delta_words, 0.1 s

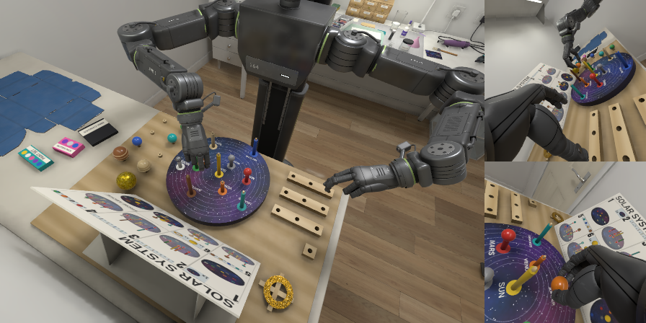R -79 515 397, 0 100 1, 29 1 -96, 20, tips 13 23 105, 19 56 106, 4 55 105, -9 34 55, -18 33 50. L 279 478 297, -33 95 0, 95 33 0, 74, tips 13 4 104, 20 -82 105, 5 -83 105, -9 -34 56, -18 -33 49. Base. Camera 1488, 5 79 61, 100 -6 0

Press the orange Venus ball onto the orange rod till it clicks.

R right 47 down 2 near 30 ccw 1 close 15t500508498i500497499m500495498l500500500 L open 1t500500500i500500500m500499500r500500499l500500500 B500500500
